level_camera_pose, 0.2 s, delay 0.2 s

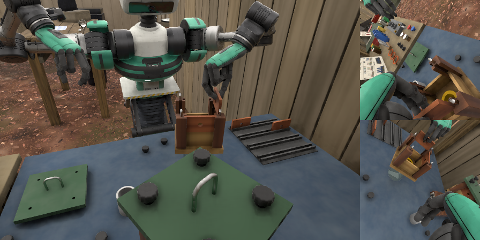R -301 219 589, -3 99 -14, 96 -1 -26, 44, tips 15 17 125, 23 76 126, 7 76 125, -10 40 66, -22 39 60. L 107 252 567, 3 97 -23, 100 -1 8, 3, tips 15 -37 125, 25 -55 126, 6 -56 125, -10 -43 56, -22 -42 51. Base. Camera 513, 0 51 86, 100 0 0
R425555397497599486596499474044t500500500i500500500m500500500r500500500l500500500 L527563392503597477600499508003t500500500i500500500m500500500r500500500l500500500 B500500500

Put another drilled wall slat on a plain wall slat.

L527570392502597477600499508000t502488496i498507497m500506497r500501500
